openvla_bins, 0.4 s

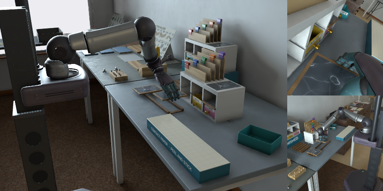R 146 -3 1565, 23 89 40, 43 28 -86, 96, tips 15 -18 121, 23 106 122, 4 105 122, -14 105 119, -28 113 96. Base. Camera 630, -3 -93 -36

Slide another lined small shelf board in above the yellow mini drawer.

156 143 78 128 130 127 251 128 128 128 128 128 128 128 128 128 128 128 128 128 128 128 128 128 128
